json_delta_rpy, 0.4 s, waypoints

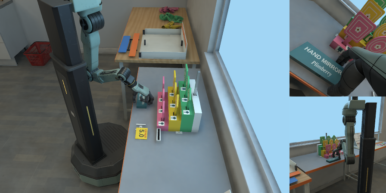R 218 -281 23, -5 5 -100, 72 -69 -7, 85, tips 19 4 148, 31 109 150, 8 109 150, -13 48 79. Base. Camera -528 -1167 994, 51 59 -63, 75 -66 -1

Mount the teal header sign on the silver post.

{"arm": {"position": {"x": 0.2, "y": -0.1, "z": -3.0}, "rotation": {"roll": -0.2, "pitch": -0.1, "yaw": 0.0}, "grip": 0.71, "thumb": {"thumb_x": 0.0, "thumb_y": 4.0, "thumb_z": 0.0}, "index": {"index_x": 0.0, "index_y": -2.0, "index_z": 0.0}, "middle": {"middle_x": 0.0, "middle_y": -2.4, "middle_z": -0.3}, "ring": {"ring_x": 0.0, "ring_y": 0.0, "ring_z": 0.1}}}
